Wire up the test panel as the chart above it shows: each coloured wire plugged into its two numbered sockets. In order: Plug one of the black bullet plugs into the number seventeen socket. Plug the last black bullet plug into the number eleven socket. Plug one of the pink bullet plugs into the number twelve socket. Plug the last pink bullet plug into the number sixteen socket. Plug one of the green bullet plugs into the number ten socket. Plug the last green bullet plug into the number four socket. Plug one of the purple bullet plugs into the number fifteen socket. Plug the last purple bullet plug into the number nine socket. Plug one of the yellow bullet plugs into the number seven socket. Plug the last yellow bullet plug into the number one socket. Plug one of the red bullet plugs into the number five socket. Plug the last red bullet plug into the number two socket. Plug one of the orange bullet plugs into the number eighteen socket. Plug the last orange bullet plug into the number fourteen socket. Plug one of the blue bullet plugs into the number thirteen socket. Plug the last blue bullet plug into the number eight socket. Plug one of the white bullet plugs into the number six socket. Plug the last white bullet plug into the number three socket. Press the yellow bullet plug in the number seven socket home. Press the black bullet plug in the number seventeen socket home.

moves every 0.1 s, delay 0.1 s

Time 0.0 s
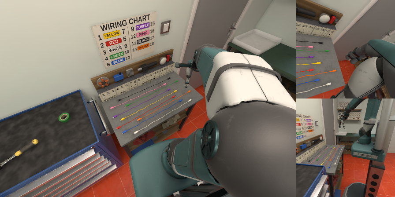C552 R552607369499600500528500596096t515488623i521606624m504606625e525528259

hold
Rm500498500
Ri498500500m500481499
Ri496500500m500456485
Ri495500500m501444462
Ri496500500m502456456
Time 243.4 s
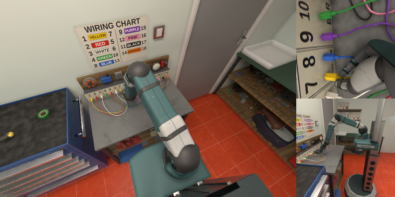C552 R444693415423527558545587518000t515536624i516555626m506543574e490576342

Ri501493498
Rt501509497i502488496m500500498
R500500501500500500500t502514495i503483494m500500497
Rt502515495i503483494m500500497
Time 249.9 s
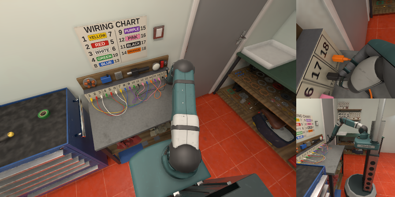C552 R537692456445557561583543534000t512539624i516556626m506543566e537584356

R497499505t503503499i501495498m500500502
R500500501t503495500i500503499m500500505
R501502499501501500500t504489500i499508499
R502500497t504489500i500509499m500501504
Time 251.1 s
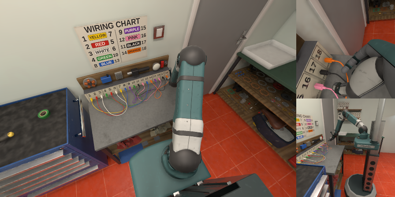C552 R538674435446557562584539537013t515527624i515566625m507544574e538562344

R453483461502487496500
R451485462502487496500
R449487461502487496500
R449489461502486497500
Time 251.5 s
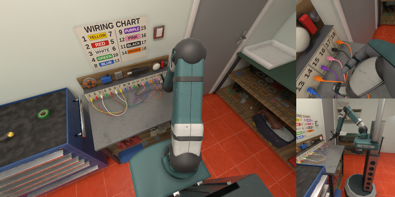C552 R520667418440559554579533552013t515527624i516566625m507544574e530551335

R449491461502486498500
R450493462501487499500
R455496466500488499500
R463498472500490500500
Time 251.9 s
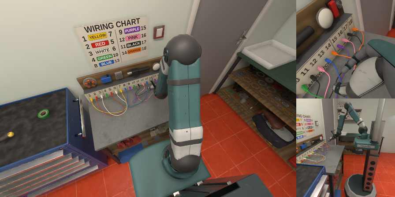C552 R500664402433560544569529567013t515527624i516566625m507544574e522545328

R477500483500494500500
hold
R496500499
hold
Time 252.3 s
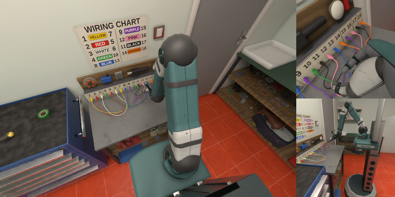C552 R493663396430560539564528571013t515527624i516566625m507544574e519543325

hold
hold
hold
hold
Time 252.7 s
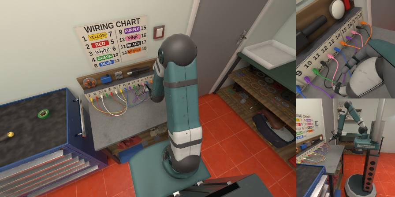C552 R492663396430560539564528571013t515527624i516566625m507544574e518543325

hold
hold
hold
hold
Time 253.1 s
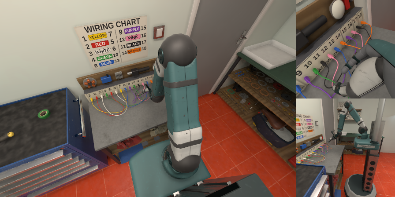C552 R492663396430560539564528571013t515527624i516566625m507544574e518543325

done
